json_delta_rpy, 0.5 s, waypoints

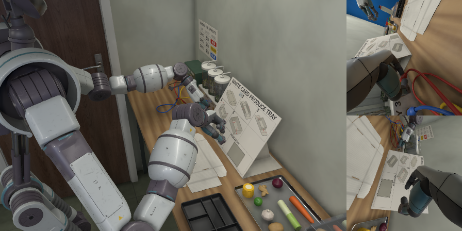R 635 -318 997, 53 -43 -73, 67 74 5, 16, tips 24 33 134, 26 84 135, 9 54 93. L 879 78 854, 56 -23 -80, 36 93 -3, 4, tips 28 -40 133, 27 -73 135, 9 -56 78. Base. Camera -82 -1052 1730, 46 71 -53, 82 -57 -6

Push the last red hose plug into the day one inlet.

{"right": {"position": {"x": -0.1, "y": 0.1, "z": 0.5}, "rotation": {"roll": 0.1, "pitch": 0.0, "yaw": 0.0}, "thumb": {"thumb_x": -0.2, "thumb_y": 0.0, "thumb_z": 0.0}, "index": {"index_x": 0.5, "index_y": -0.4, "index_z": 0.1}, "middle": {"middle_x": 0.0, "middle_y": -0.3, "middle_z": -0.3}}, "left": {"position": {"x": 7.5, "y": -8.1, "z": -12.1}, "rotation": {"roll": 0.2, "pitch": 0.5, "yaw": 0.2}, "grip": 0.00, "thumb": {"thumb_x": 2.1, "thumb_y": -23.0, "thumb_z": -11.8}, "index": {"index_x": 4.9, "index_y": 21.2, "index_z": -13.9}, "middle": {"middle_x": 0.0, "middle_y": 0.0, "middle_z": 0.1}}, "base": {"forward": -0.2, "left": 0.0, "turn_left": 0.0}}
